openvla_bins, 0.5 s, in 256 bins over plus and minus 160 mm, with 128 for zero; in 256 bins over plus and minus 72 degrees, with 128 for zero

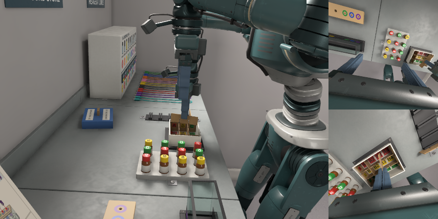R 70 19 1014, -4 94 33, 33 -29 90, 0. L 42 -52 689, -5 95 32, 2 -32 95, 110. Base. Camera 426, 5 -95 -32

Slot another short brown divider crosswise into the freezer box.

128 132 118 128 120 125 1 128 128 128 128 128 128 255 128 128 128
